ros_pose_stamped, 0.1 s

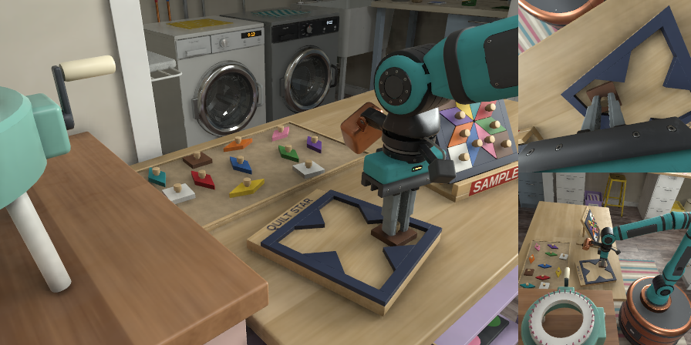R 561 65 44, 0 0 -100, 6 100 0, 14. Base. Camera 185 498 418, 78 -41 -46, -48 -88 -3
pose: {position: {x: 0.5611, y: 0.0654, z: 0.0439}, orientation: {x: -0.032, y: -0.999, z: -0.002, w: 0.001}}
gripper: {position: 0.0138}
base: {forward: 0.0000, left: 0.0000, turn_left: 0.000}

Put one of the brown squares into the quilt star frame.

pose: {position: {x: 0.5607, y: 0.0632, z: 0.0438}, orientation: {x: -0.032, y: -0.999, z: -0.002, w: 0.001}}
gripper: {position: 0.0000}
base: {forward: 0.0000, left: -0.0001, turn_left: 0.000}
